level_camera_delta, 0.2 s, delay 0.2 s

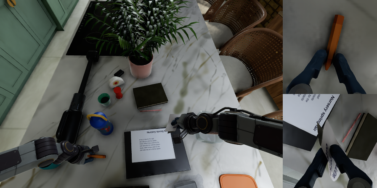R 151 535 152, -35 91 25, -74 -42 52, 2. L -244 661 32, 25 97 -2, -7 -1 -100, 12. Base. Camera 680, 0 87 50, 100 0 0

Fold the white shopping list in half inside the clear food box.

R502498500504513500503 L517455495499499499488 B500500500
